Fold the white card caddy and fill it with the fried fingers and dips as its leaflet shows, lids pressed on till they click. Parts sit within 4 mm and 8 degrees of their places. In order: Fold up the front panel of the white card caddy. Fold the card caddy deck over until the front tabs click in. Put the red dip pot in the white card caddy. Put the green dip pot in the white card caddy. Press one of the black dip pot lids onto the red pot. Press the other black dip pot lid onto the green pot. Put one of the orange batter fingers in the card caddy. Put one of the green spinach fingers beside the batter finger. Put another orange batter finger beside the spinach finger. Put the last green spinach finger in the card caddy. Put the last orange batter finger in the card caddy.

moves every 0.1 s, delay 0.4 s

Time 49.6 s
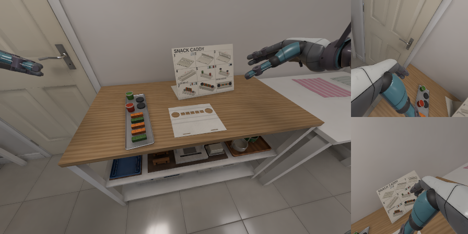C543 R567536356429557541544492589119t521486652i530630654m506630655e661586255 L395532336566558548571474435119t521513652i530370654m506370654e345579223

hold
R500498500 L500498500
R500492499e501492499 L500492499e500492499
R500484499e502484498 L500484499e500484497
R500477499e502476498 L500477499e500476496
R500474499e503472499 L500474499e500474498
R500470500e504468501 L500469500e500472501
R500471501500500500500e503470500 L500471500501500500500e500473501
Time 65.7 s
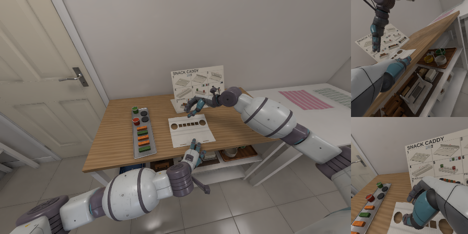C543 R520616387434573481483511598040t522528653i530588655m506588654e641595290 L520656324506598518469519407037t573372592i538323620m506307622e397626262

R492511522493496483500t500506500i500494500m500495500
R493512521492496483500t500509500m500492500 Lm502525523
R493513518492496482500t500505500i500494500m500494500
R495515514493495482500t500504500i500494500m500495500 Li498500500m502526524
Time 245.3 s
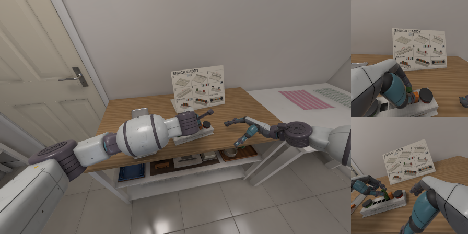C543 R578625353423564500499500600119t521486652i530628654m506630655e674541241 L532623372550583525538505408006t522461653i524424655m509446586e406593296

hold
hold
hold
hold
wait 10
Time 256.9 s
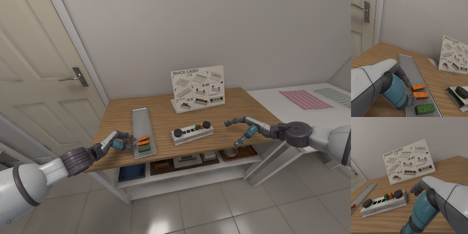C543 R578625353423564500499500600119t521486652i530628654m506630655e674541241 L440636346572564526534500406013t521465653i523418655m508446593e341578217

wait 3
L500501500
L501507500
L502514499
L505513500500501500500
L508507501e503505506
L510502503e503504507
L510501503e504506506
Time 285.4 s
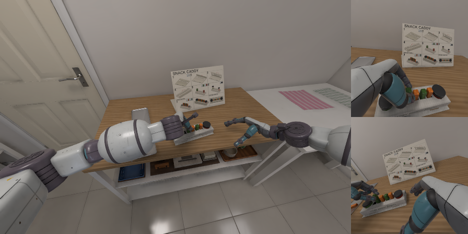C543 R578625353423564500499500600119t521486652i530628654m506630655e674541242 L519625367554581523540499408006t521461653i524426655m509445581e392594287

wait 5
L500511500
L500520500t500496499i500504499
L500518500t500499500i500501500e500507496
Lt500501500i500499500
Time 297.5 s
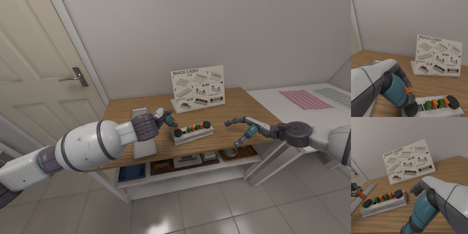C543 R578625353424564500499500600119t521486652i530628654m506630655e674541242 L499614363558576527543500410006t522461653i524425655m509446586e374588276

hold
hold
hold
L501500500
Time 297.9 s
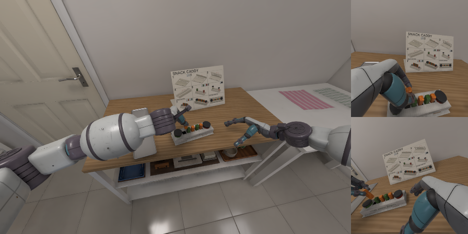C543 R578625353423564500499500600119t521486652i530628654m506630655e674541241 L512614365555580523539500408006t522461653i524425655m509446586e385587286

hold
hold
hold
hold
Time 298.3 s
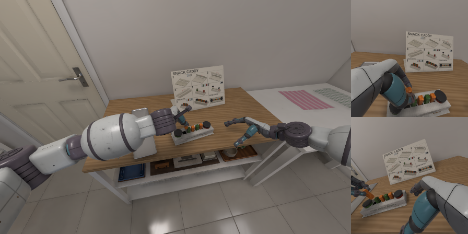C543 R578625353423564500499500600119t521486652i530628654m506630655e674541242 L512614365555580523539500408006t522461653i524425655m509446586e385587286

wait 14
L500500500500500505500
L501502500499500511500
L502507501498500513500
L503514501498500511500e512491514
L501519500499500507500
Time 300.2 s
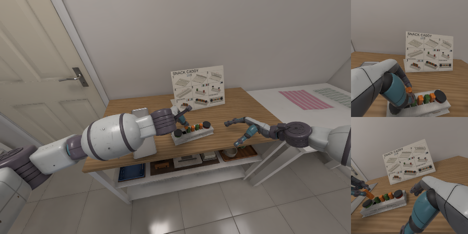C543 R578625353423564500499500600119t521486652i530628654m506630655e674541242 L512614365555580523539500408006t522461653i524425655m509446586e385587286

L500519500
L499517499
L500513499
L500508499
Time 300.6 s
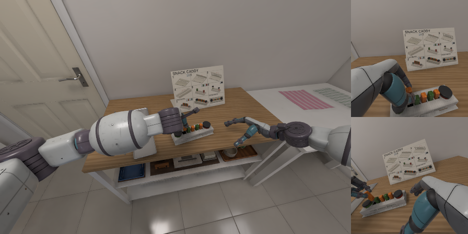C543 R578625353423564500499500600119t521486652i530628654m506630655e674541241 L512618365542588521538504408006t522461653i524425655m509446586e389583291

hold
hold
hold
L500500500
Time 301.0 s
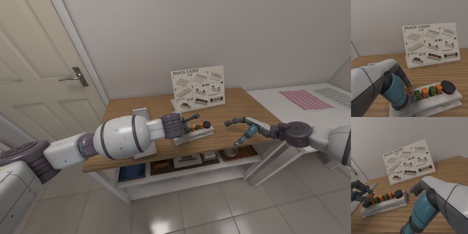C543 R578625353424564500499500600119t521486652i530628654m506630655e674541241 L512625365541589521538505408006t522461653i524425655m509446586e391586291

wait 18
L500510500e500502499
L500519500t501497500i500502500e500506497
L500518500t500499500i500501500
Lt500501500i500500499
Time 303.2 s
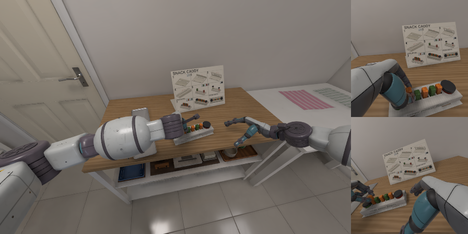C543 R578625353423564500499500600119t521486652i530628654m506630655e674541241 L512625365541589522538505408006t522461653i524425655m509446586e391587290

Li500500499
Lt500501500i500499500
Lt500501500i500498501
Lt500503500i499496500
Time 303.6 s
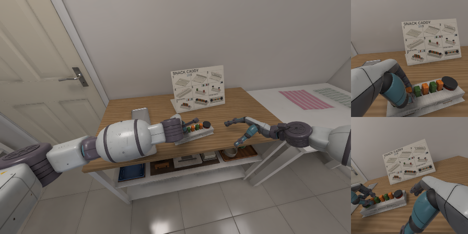C543 R578625353423564500499500600119t521486652i530628654m506630655e674541241 L512630365541589522538505408006t523461653i524424655m509446586e391588290

Lt500504500i499496500
Li499495500m500500503
Lm500501504
Lt499500500m500501504
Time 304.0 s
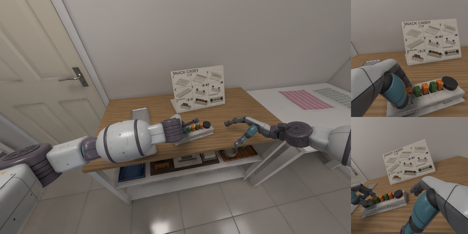C543 R578625353423564500499500600119t521486652i530628654m506630655e674541241 L512630365541589522538505408009t522463653i524423655m509446586e391589290

Lt499500500m500500503
Lm500500503
Lm500499502
Lm499499502
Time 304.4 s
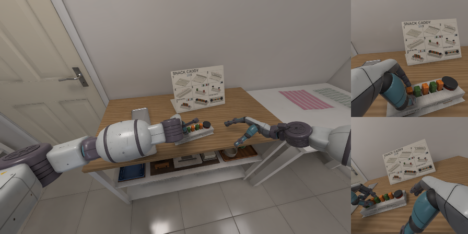C543 R578625353423564500499500600119t521486652i530628654m506630655e674541241 L512630365541589522538505408014t522467653i523417655m509447589e391589290

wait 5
L500489500
L499478499
L491471492e489484500
L482473482t500501500i500499500e479484493
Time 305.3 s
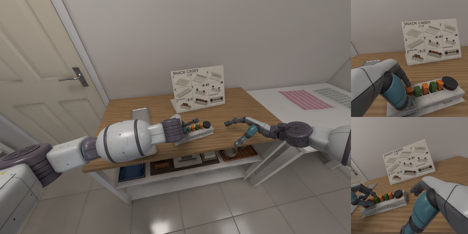C543 R578625353423564500499500600119t521486652i530628654m506630655e674541241 L512630365541589522538505408015t521467653i523417655m508446593e391589289

L473477473t500505500i499496500e470487484
L468485467t500508500i499492500e466491477
L466488466t500511500i499490500e464491473
L467489468t500511500i499489500e466492472
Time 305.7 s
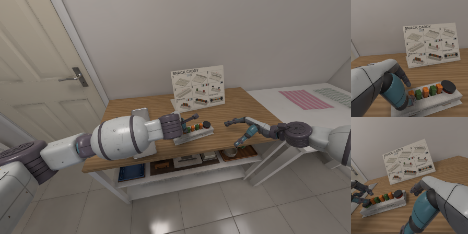C543 R578625353423564500499500600119t521486652i530628654m506630655e674541241 L510622362541589522538505408015t521467653i523417655m508446593e389586290

L473491473499501500500t500508500i499492499e472493475
L480494479t500505500e479494480
L489497488e488496489
hold
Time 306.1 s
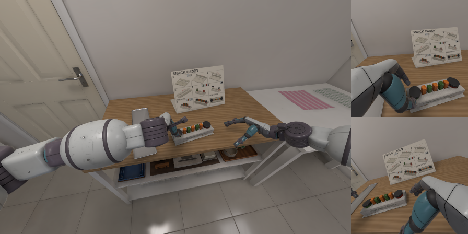C543 R578625353423564500499500600119t521486652i530628654m506630655e674541242 L497616350541589522539505408029t521476653i522408655m508446593e376581282

hold
hold
hold
hold
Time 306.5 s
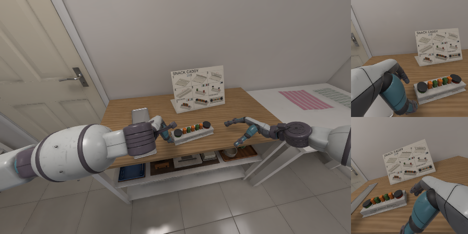C543 R578625353423564500499500600119t521486652i530628654m506630655e674541242 L490613342541589522538505408038t521482653i521402654m508446593e367579274

hold
hold
L500500500
hold
